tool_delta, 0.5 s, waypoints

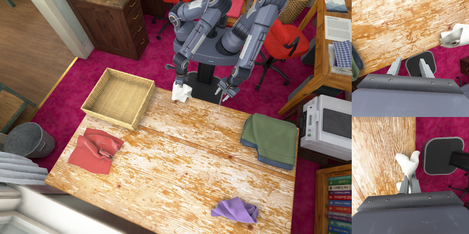R -1 930 646, 0 100 0, 28 0 96, 8. L 235 905 543, -25 97 -1, -70 -18 69, 50. Base. Camera 1837, -4 91 41, 100 4 0

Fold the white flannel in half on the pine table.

R501502500500500502497 L500501500500500501500
